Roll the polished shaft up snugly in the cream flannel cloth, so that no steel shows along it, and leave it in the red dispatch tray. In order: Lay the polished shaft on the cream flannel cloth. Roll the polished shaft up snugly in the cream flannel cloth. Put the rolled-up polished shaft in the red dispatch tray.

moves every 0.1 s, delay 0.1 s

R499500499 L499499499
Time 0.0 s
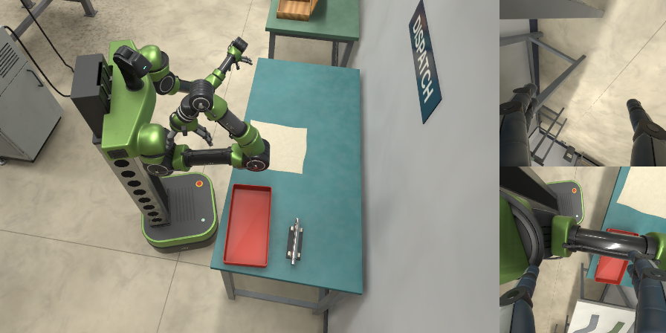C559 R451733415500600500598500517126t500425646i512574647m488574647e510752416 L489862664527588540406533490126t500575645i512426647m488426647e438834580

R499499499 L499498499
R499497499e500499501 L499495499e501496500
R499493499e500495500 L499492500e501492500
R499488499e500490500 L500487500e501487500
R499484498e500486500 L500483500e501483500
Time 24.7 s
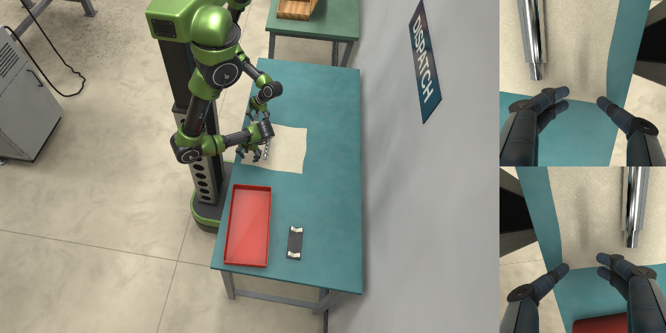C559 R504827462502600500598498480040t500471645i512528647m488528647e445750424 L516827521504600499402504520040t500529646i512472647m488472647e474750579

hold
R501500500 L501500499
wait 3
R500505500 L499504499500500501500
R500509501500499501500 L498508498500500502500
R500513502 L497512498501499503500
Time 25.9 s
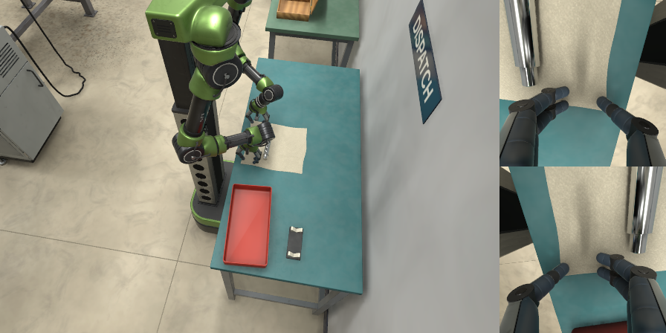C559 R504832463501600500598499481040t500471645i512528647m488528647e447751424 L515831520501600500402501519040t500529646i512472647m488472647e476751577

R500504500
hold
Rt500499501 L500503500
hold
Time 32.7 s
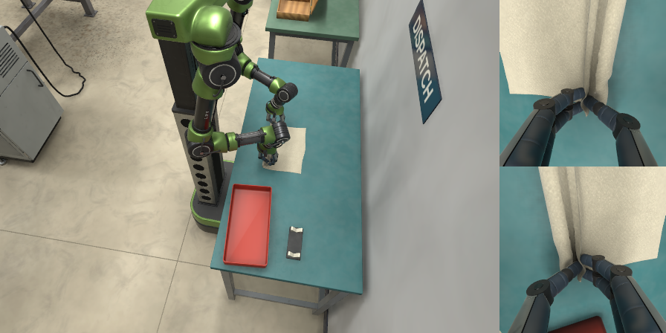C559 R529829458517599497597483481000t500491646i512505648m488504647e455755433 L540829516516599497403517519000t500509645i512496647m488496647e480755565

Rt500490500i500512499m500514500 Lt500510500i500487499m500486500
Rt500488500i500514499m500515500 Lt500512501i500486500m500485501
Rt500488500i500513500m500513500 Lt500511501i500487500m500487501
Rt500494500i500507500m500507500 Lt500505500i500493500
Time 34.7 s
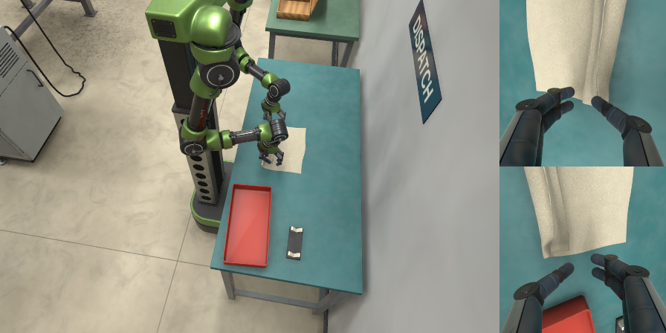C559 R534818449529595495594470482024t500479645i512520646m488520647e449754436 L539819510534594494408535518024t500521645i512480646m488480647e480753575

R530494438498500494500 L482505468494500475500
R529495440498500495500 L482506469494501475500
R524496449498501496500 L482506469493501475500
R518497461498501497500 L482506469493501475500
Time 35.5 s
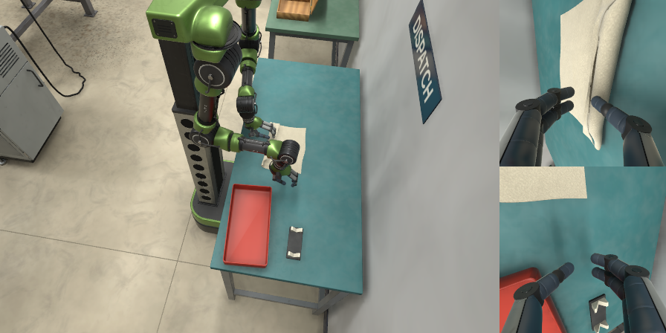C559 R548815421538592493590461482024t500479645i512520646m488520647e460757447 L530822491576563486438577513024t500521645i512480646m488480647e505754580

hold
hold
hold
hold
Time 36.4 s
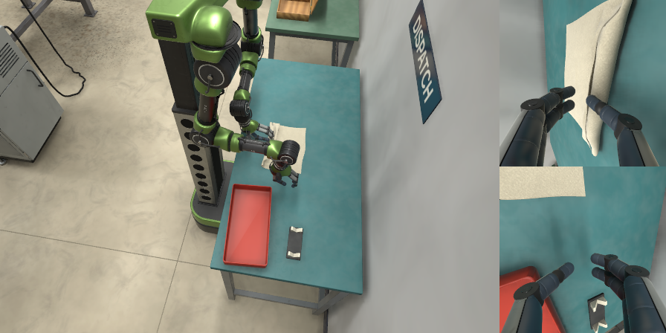C559 R548815420539592492590460483024t500479645i512520646m488520647e460757447 L528822488580558484443582511008t500507648i512481650m488482651e507755577

Li500508503m500508503
Li500507500m500507500
Lt500482488i500507499m500509499
Lt500484489m500509499
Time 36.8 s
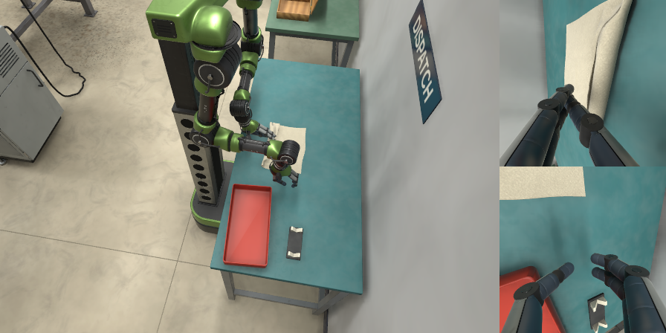C559 R548815420539592492590460483024t500479645i512520646m488520647e460757447 L528822488580558484443582511000t500479644i512478657m488478657e507755577

L500501500m500509499
L500507500
L501514500t500486490
L503523500t500485490m500510499
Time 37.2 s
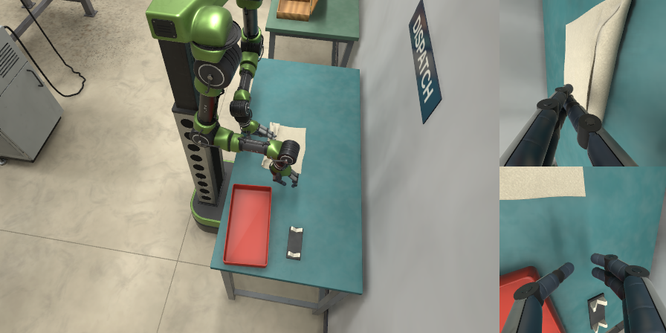C559 R548815420539592492590460483024t500479645i512520646m488520647e460757447 L528823488580558485443582511000t500479643i512477657m488476657e507755577

L506528499
L513525497m500509499
L522518495
L529510494t500486491
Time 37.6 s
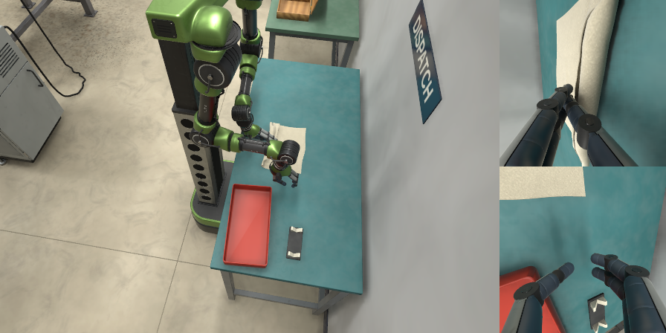C559 R548815420539592492590460483024t500479645i512520646m488520647e460757447 L531831487580557485444582511000t500478643i512476657m488476658e506755575

L534506494t500486490
L536505494t500485489
L538504494t500483487i500510499
L542504493t500481486
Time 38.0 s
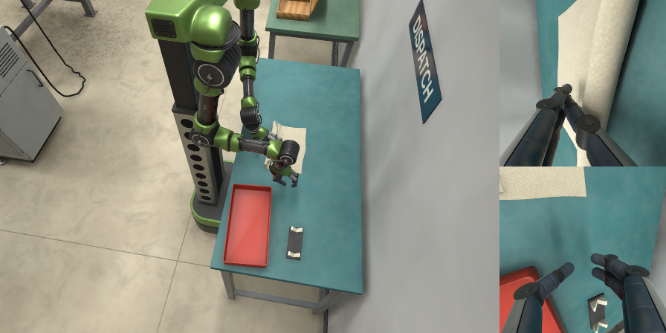C559 R548815420539592492590460483024t500479645i512520646m488520647e460757447 L541832485580558484443582511000t500476642i512475657m488474658e501756573

L546504493t500480484
L550505492t500479483m500511499
L553505492t500478481
L554506491t500477480
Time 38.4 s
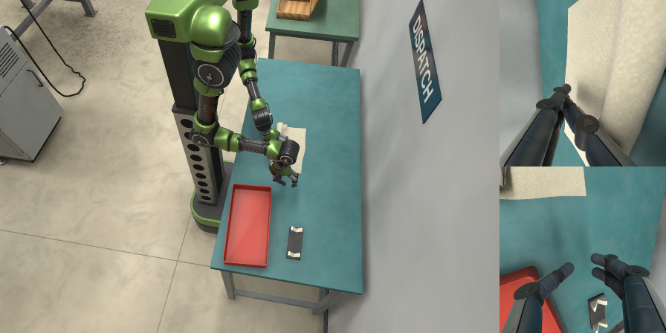C559 R548815420539592492590460483024t500479645i512520646m488520647e460757447 L554833482579559484442581511000t500474640i512473657m488472658e497757568

L554506491t500476478
L554505491500500497500t500474476
L554504491t500473474
L554504491t500472472
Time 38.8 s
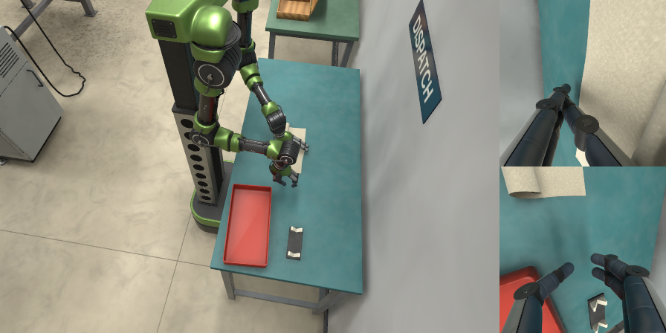C559 R548815420539592492590460483024t500479645i512520646m488520647e460757447 L571834479579559484442581511000t500473640i512473657m488472658e497758559

L552503491t500471470m500513499
L545503492t500478480
L535500494t500487490m500513499
L522494496t500490493
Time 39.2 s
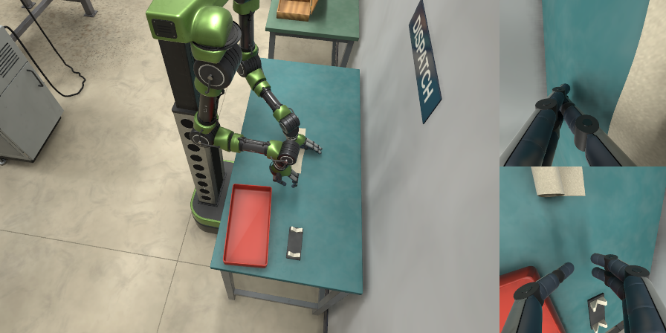C559 R548815420539592492590460483024t500479645i512520646m488520647e460757447 L586835477580558484443582511000t500473640i512472658m488471658e502759549

L510487499t500490493
L503476500t500490493m500512499
L498468501t500490493
L488467503
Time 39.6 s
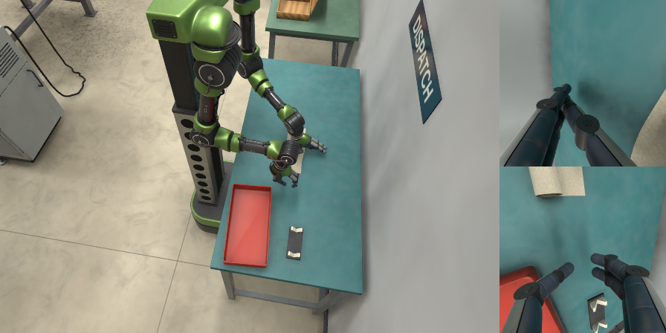C559 R548815420539592492590460483024t500479645i512520646m488520647e460757447 L590831476580557484444582511000t500474641i512474657m488473658e504759547

L475472505
L458482509
L446490511
L437496513
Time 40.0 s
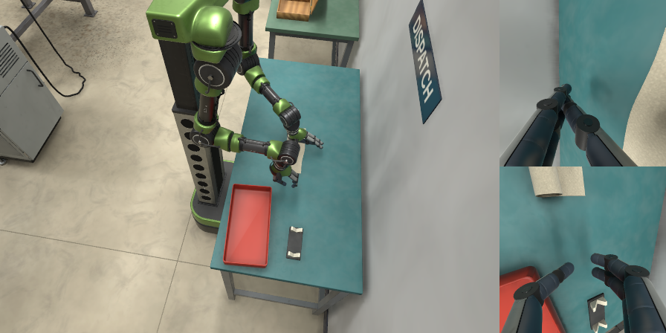C559 R548815420539592492590461483024t500479645i512520646m488520647e460757447 L582823477580557484444582511000t500475641i512474657m488473658e500759552

L435498513
L439499513
L446500512
L459500509
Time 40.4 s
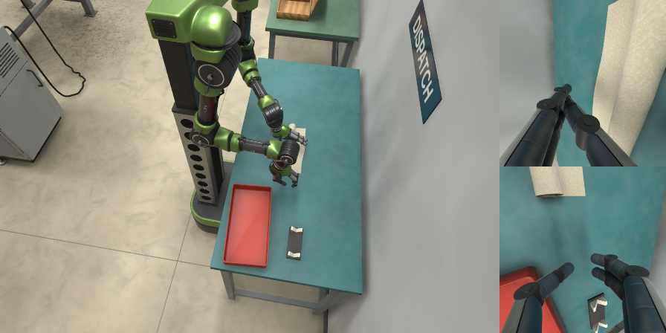C559 R548815420539592492590460483024t500479645i512520646m488520647e460757447 L563822481581557485444582511000t500475641i512474657m488473658e495758564

L471500507
L483500504
hold
hold
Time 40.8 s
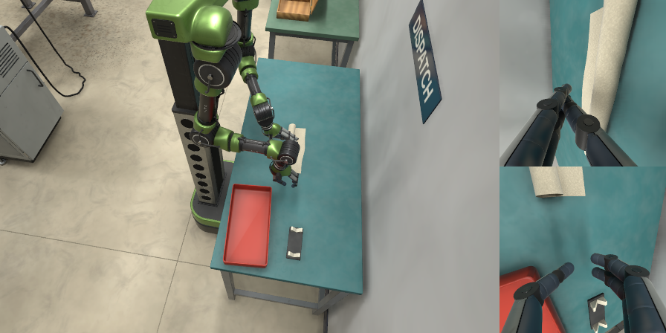C559 R548815420539592492590460483024t500479645i512520646m488520647e460757447 L554822483581557484444582511000t500475641i512474657m488473658e496756570

hold
hold
Rt500495500i500505500m500505500 L499506500
Rt500486500i500514500m500514500 L499514500
Rt500480500i500520500m500520500 L503524499
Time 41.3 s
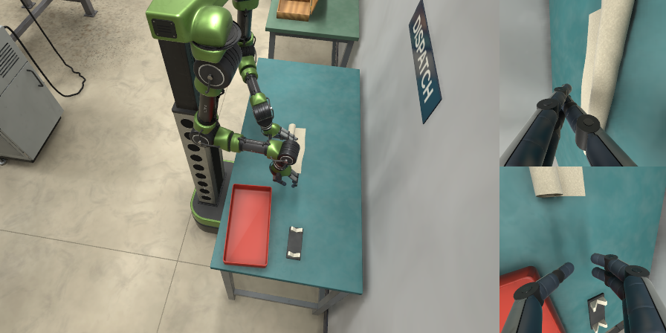C559 R548815420539592492590460483026t500478645i512521646m488521647e460757447 L554822483581557484444582511000t500475641i512474657m488473658e496756571

L509530499
L522525496
L535517493
L545508491
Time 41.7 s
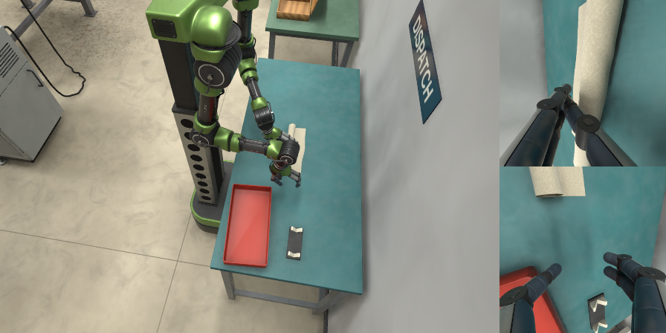C559 R548815420539592492590460483063t500459645i512539647m488539647e460757447 L556830482581557484444582511000t500475641i512474657m488473658e496757567

R500500500 L550504490
L552503491t500487490
L553504491t500485489
L553504491t500483487
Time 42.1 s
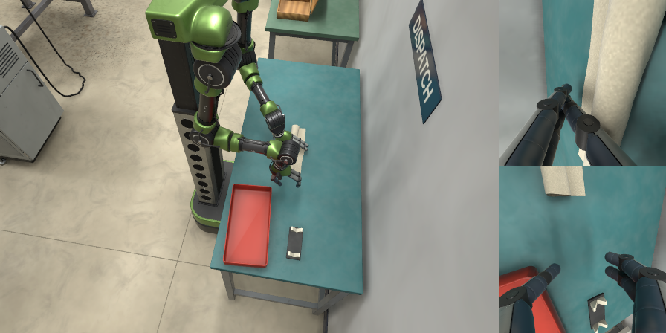C559 R548815420539592492590460483065t500458645i512540646m488540647e460757447 L570832479580557484444582511000t500475641i512474657m488473658e497758558

L554505491t500481485
L554506491t500481484
L554506491t500480482
L553505491t500478481m500512499
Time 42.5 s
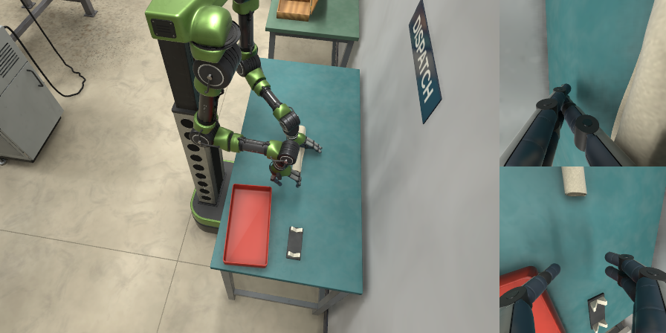C559 R548815420539592492590460483065t500458645i512540646m488540647e460757447 L587833476580558484443581511000t500473640i512473657m488472658e503759548

L551505491t500476479
L545504492t500475476
L536502494t500478480m500512499
L523495496t500488490
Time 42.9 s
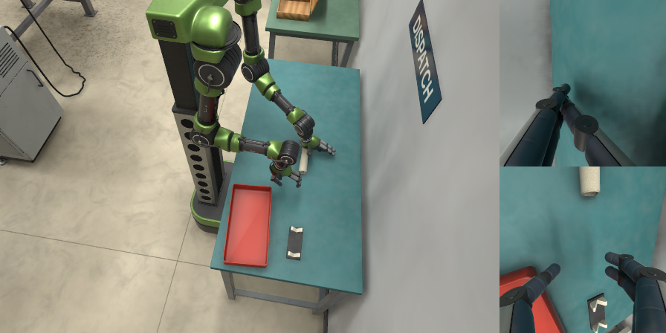C559 R548815420539592492590460483065t500458645i512540646m488540647e460757447 L603834473580558484443581511000t500472640i512472658m488471658e512758539

L511487498t500490493
L503475500t500491493
R499499502 L500466503t500489492
R501499506 L501466516500500500500t500489492
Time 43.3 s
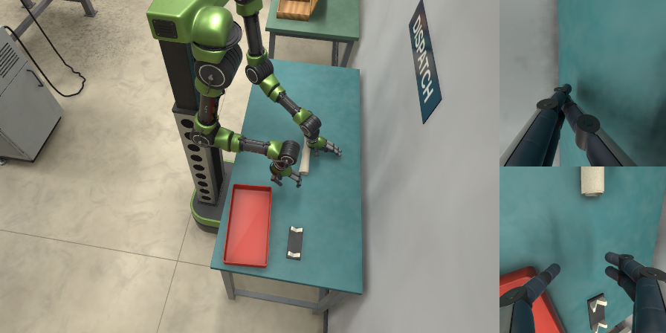C559 R549815420539592492590461483065t500458645i512540646m488540647e460757447 L609832472580557484444582511000t500475641i512474657m488473658e515757536

R505500512 L502470530500500501500
R512502524 L503479548
R518503535 L504485560500500502500
R524504547 L505490567
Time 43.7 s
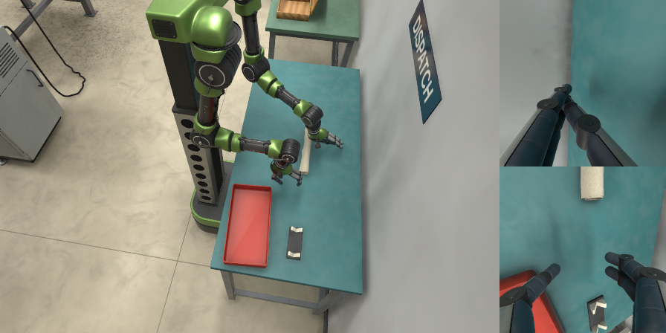C559 R551815424539592492590460483065t500458645i512540646m488540647e461757444 L609822481580558484443581511000t500475641i512475657m488474658e509759544

R528504555501500501500 L505492570501499502500
R530504560 L504492571
R531504561501500502500 L504492571501499502500
R532505562501500503500 L504492571
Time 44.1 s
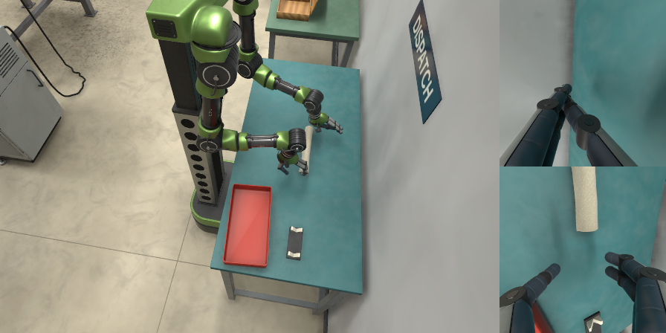C559 R559817440538592492590461482065t500458645i512540646m488540647e469758440 L611819503578560485441580511000t500475641i512475657m488474658e501759549

R532504562 L504492570500500502500
R532504563502499504500 L503493567
R532504562502499505500 L503494560501500502500
R530504558502500506500 L502495548
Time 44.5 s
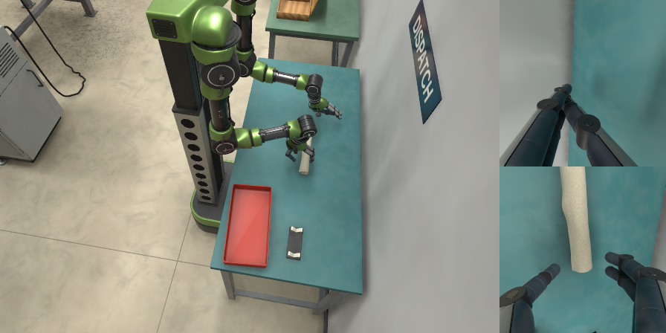C559 R568818457535593492591464482065t500458645i512540646m488540647e480759440 L612817521577562484439579512000t500475641i512475657m488474658e497759550

R527504553502500506500 L502496534
R521502541502500505500 L501497520
R515501529
R508500517501500502500
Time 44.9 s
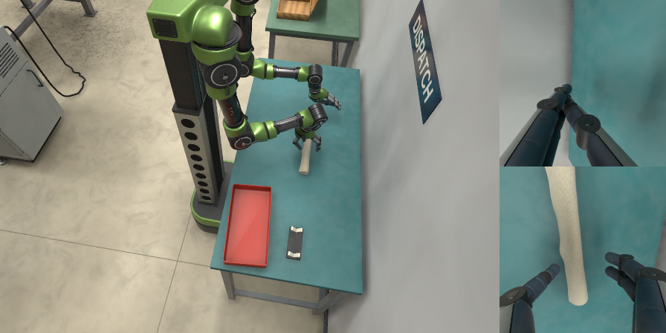C559 R578820475529596493594470482065t500458645i512540646m488541647e497757447 L613816535576563485438578512000t500475641i512475657m488474658e496759549

hold
hold
hold
hold
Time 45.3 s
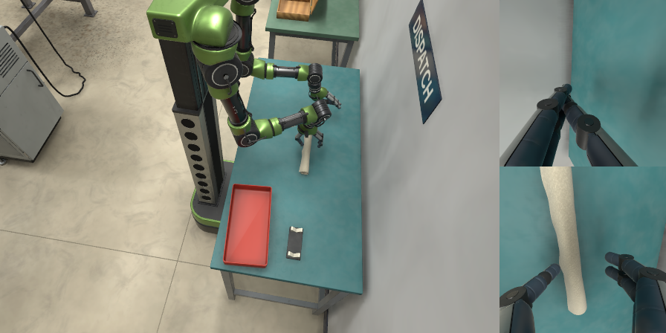C559 R579820478528596494594472482065t500458645i512540646m488541647e499757448 L613816535576563485438578512000t500475641i512475657m488474658e496759549

hold
hold
hold
R498499499 L499499499
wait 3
R496503500t500504500i500496500m500496500 L499499500
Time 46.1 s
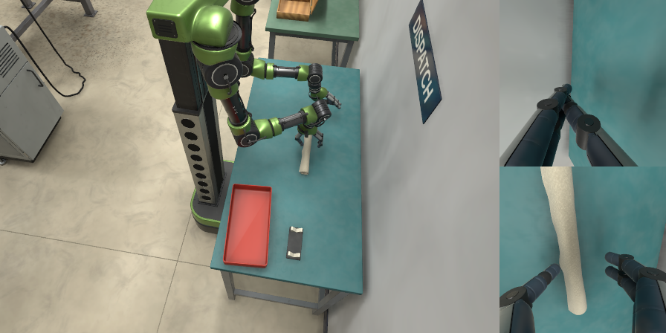C559 R579820478528596494594472482065t500458645i512540646m488541647e499757447 L613816535576563485438578512000t500475641i512475657m488474658e496759549

R494507501501500502500t500505500i500495500m500495500
R491513501502500506500t500505500i500495500m500495500
R491518501503501510500t500505500i500495500m500495500
R494522501503501513500t500505500i500495500m500495500
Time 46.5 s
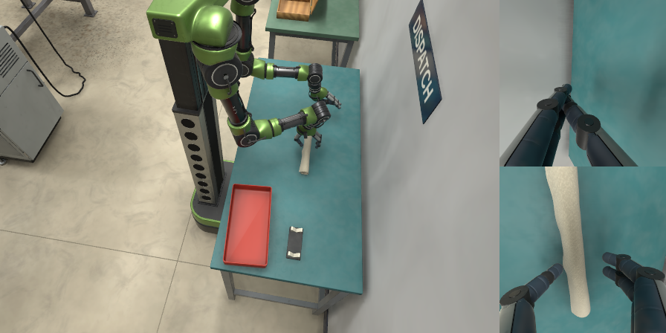C559 R577822478525597495595475481056t500463645i512536647m488536647e499757447 L613816535576563485438578512000t500475641i512475657m488474658e496759549

R496525500503500513500t500505500i500495500m500495500
R499523500502500511500t500505500i500495500m500495500
R499519500502500508500t500505500i500495500m500495500
Rt500505500i500495500m500495500
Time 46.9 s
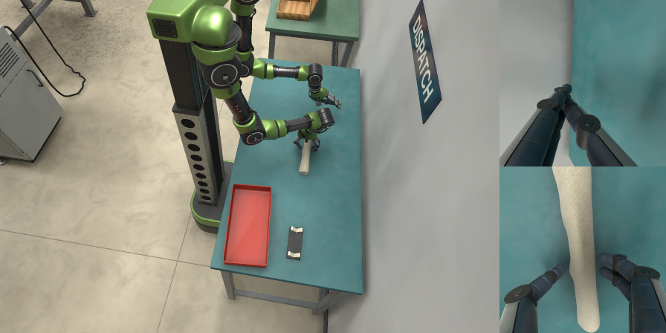C559 R576830479512599498597488480045t500468645i512531647m488531647e505755449 L613816535576563485438578512000t500475641i512475657m488474658e496759549

Rt500505500i500495500m500495500
R499502500500500501500t500505500i500495500m500495500
Rt500505500i500495500m500495500
Rt500505500i500495500m500495500
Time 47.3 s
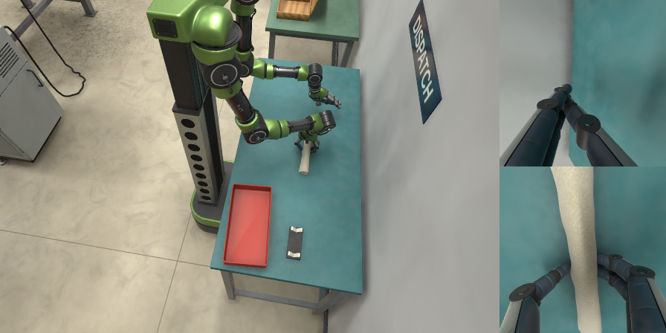C559 R576832479509600498598491480035t500474645i512526647m488526647e508755450 L613816535576563485438578512000t500475641i512475657m488474658e496759549

Rt500505500i500495500m500494500
Rt500505500i500495500m500494500
Rt500505500i500494500m500494500
Rm500493499
Rt500501499i500493499m500497499
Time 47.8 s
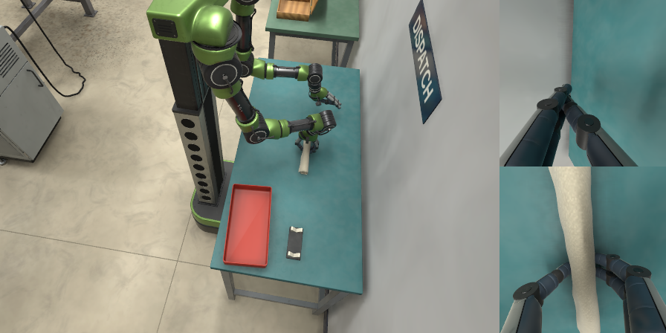C559 R576832479508600498598492480029t500477646i512523648m488523648e509754450 L613816535576563485438578512000t500475641i512475657m488474658e496759549

Rt500507498i500493498m500492498
R498501499t500517494i500486495m500485495
Rt500526489i500480492m500479492
R498500499t500527488i500478492m500477492
R498495499500500498500i500479492m500478492
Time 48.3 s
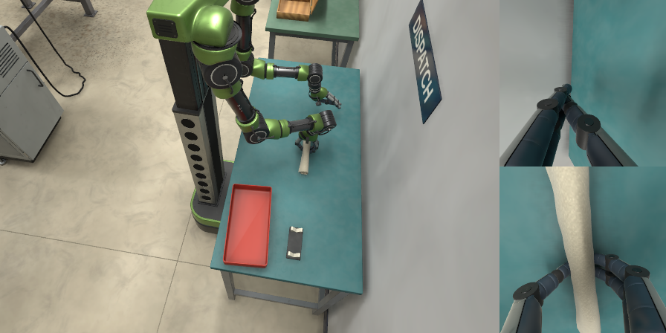C559 R576832479508600498598491480027t500478646i512521647m488522647e509754450 L613816535576563485438578512000t500475641i512475657m488474658e496759549

R498489500499500495500
R497479500498500490500
R498469501497500486500
R498467500497500487500
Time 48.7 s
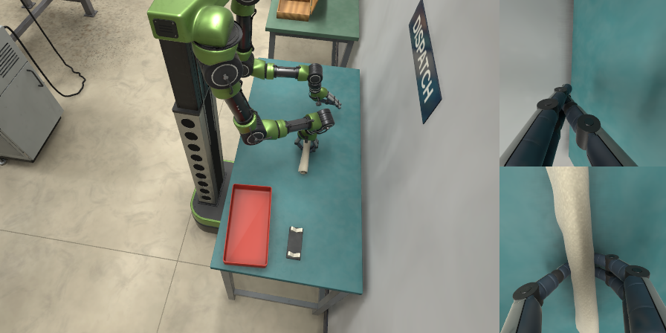C559 R576829479514599497597486480027t500478645i512521647m488522647e506755449 L614816535576563485438578512000t500475641i512475657m488474658e496759549

R497469500498500489500
R498478500
hold
hold
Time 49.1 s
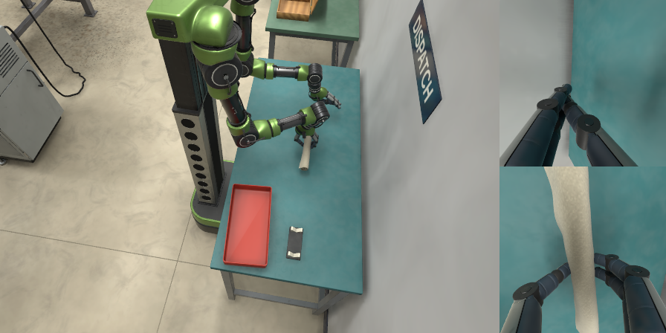C559 R576821478525597495595475481027t500477646i512521647m488522647e498757447 L613816535576563485438578512000t500475641i512475657m488474658e496759549

hold
hold
hold
hold
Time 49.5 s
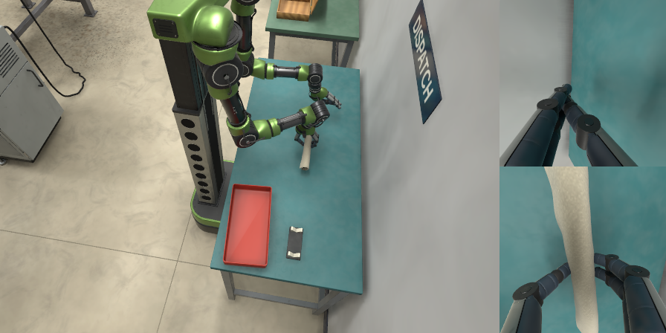C559 R576821479525597495595474481027t500477646i512521647m488522647e498757447 L613816535576563485438578512000t500475641i512475657m488474658e496759549

hold
hold
hold
hold
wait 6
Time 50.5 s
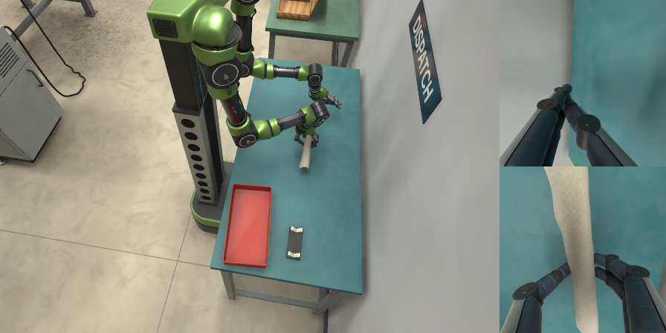C559 R576821479525597495595474481027t500477646i512521647m488522647e498757447 L613816535576563485438578512000t500475641i512475657m488474658e496759549

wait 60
R497494495499500497500
R494490489499500494500
R488482478498500491500
R483476466498500489500
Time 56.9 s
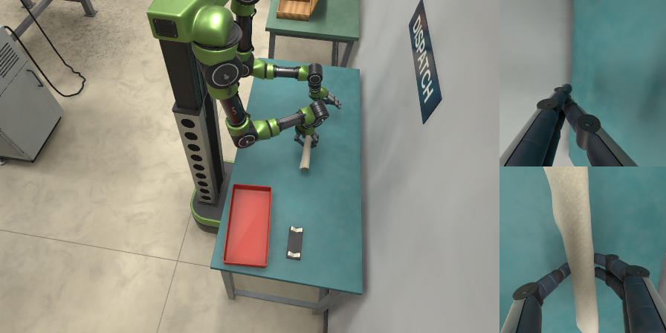C559 R576820478527596494594472481027t500477646i512521647m488522647e496758446 L613816535576563485438578512000t500475641i512475657m488474658e496759549

R477477452498499489500
R473481442498498490500
R469487436498497493500
R468492433498497496500
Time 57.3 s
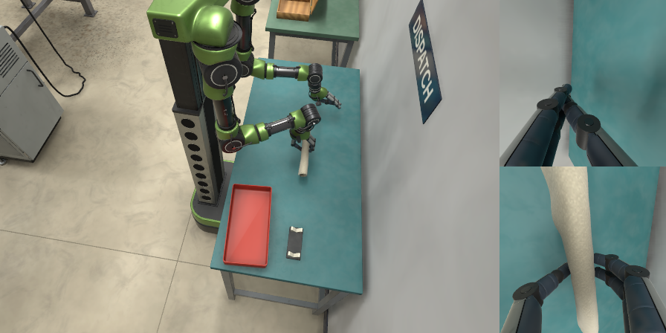C559 R570814465537592493591462482027t500477646i512521647m488522647e482759441 L613816535576563485438578512000t500475641i512475657m488474658e496759549

R467495432499497498500
R467497432499496499500
R467498432499496500500
R467498432499496501500
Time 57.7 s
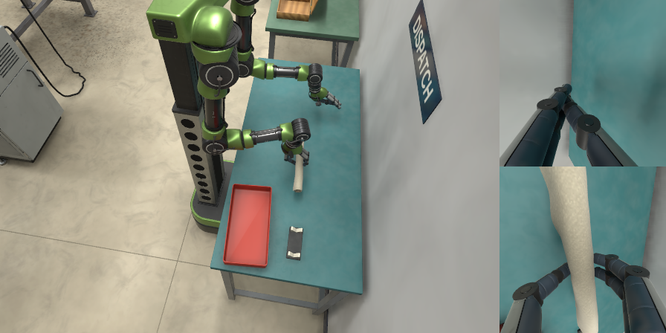C559 R560813441541591495590459486027t500477646i512521647m488522647e465758441 L613816535576563485438578512000t500475641i512475657m488474658e496759549

R466498433499497501500
R464498434499497502500
R462498435499497503500
R460499436499498504500
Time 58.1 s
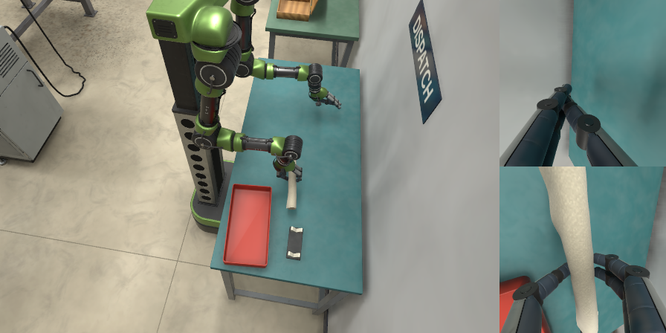C559 R552813423541591496591459490027t500477646i512521647m488522647e461757446 L613816535576563485438578512000t500475641i512475657m488474658e496759549

R458499439499498505500
R457498443499499505500
R455498447500499506500
R453498450500499507500
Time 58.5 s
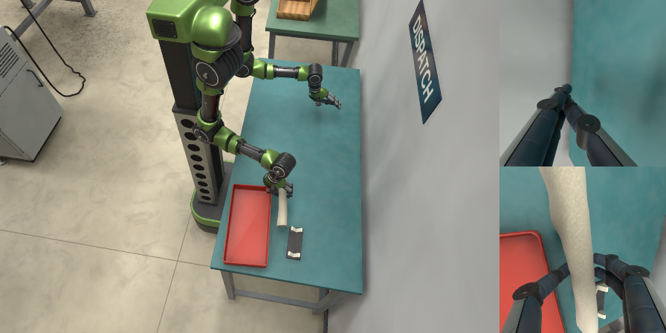C559 R539814404537593498593463492027t500477646i512521647m488522647e463757452 L613816535576563485438578512000t500475641i512475657m488474658e496759549

R451498452500500509500
R451499454500500510500
R452501456500500512500
R455506461500500514500
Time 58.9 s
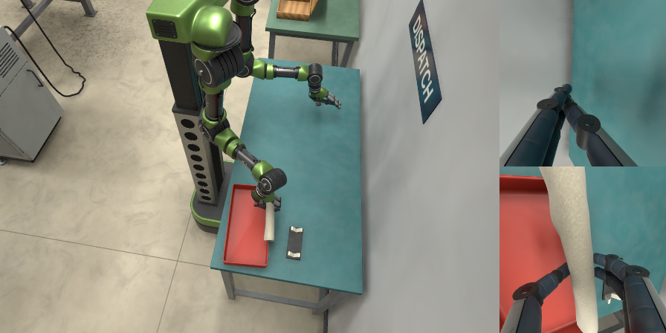C559 R525814389530595498595470493027t500477646i512521647m488522647e469757454 L613816535576563485438578512000t500475641i512475657m488474658e496759549

R464517471500500516500
R474528482500500516500
R482532491500500514500
R485531497500500510500
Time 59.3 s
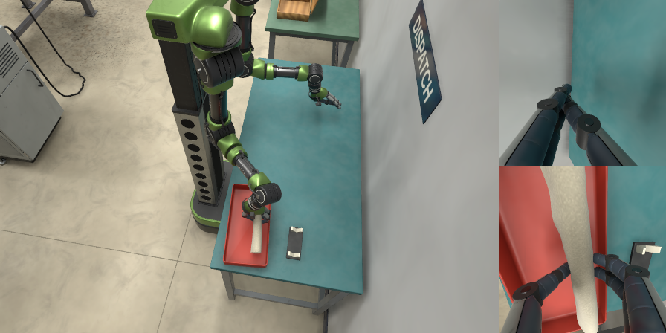C559 R513819378516599499598484492027t500477646i512521647m488522647e475758450 L613816535576563485438578512000t500475641i512475657m488474658e496759549

R485525500500500507500
R484519502
R484512502
R486508503
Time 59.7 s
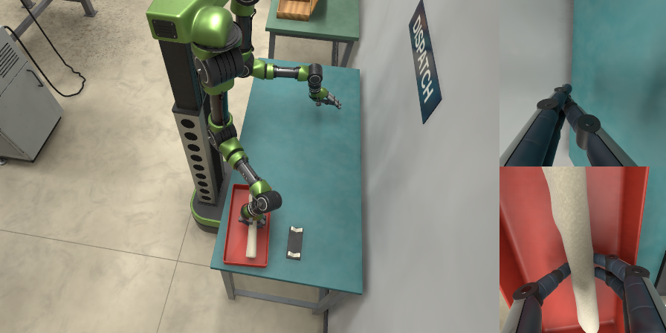C559 R508828377507600500600493493027t500477646i512521647m488522647e476759448 L613816535576563485438578512000t500475641i512475657m488474658e496759549

R491503502
hold
hold
R498499501
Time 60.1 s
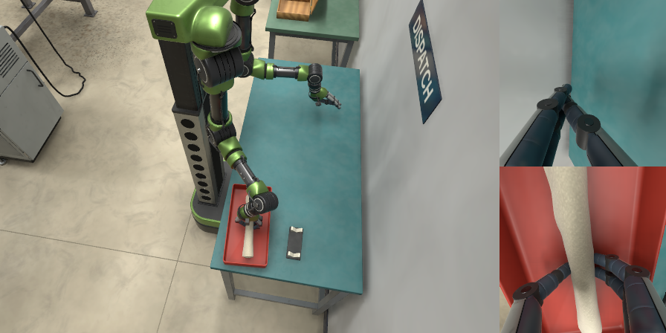C559 R505831378506600499600494493027t500478645i512521647m488522647e475759450 L613816535576563485438578512000t500475641i512475657m488474658e496759549

hold
hold
hold
hold
